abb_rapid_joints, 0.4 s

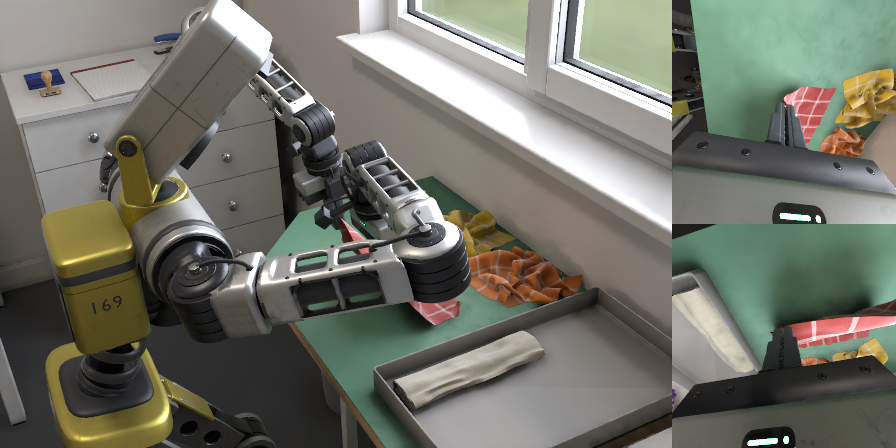R joints 104 34 -92 117 -86 89 -96, 386 -87 128, 15 0 -99, 1 100 0, 2. L joints 133 29 -125 120 108 -62 -13, 390 108 123, 18 0 -98, 98 0 18, 2. Torso joints 297. Base. Camera -143 -1078 875, 35 79 -50, 90 -43 -5
T_ROB_R: MoveAbsJ [103.9,33.7,-92.2,117.1,-85.5,88.7,-96.5], vmax, fine, tool0;
T_ROB_R: g_MoveTo 2.3;
T_ROB_L: MoveAbsJ [132.8,29.3,-125.5,119.7,107.8,-62.0,-13.0], vmax, fine, tool0;
T_ROB_L: g_MoveTo 2.0;
Set_torso [296.7];
Set_base [0.0,0.0,0.0];

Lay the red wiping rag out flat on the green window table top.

T_ROB_R: MoveAbsJ [100.5,34.7,-94.0,123.9,-87.0,86.5,-90.9], vmax, fine, tool0;
T_ROB_R: g_MoveTo 0.0;
T_ROB_L: MoveAbsJ [131.8,28.7,-127.9,128.4,101.0,-57.5,-3.0], vmax, fine, tool0;
T_ROB_L: g_MoveTo 0.5;
